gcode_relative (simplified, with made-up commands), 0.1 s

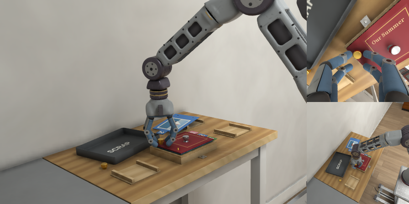R 817 168 57, 0 0 -100, -63 -77 0, 25, tips 18 -21 146, 18 21 147, -18 21 146, -18 -21 146. Base. Camera -68 998 492, 72 -65 -24, -68 -73 -6

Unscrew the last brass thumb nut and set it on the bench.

G91 G1 X0.3 Y0.0 Z0.0 A-0.1 B0.0 C-2.7 S16.4
M100 (thumb) 0.0 1.8 0.0
M100 (index) 0.0 -1.8 0.0
M100 (middle) 0.0 -1.1 0.0
M100 (ring) 0.0 -2.9 0.0
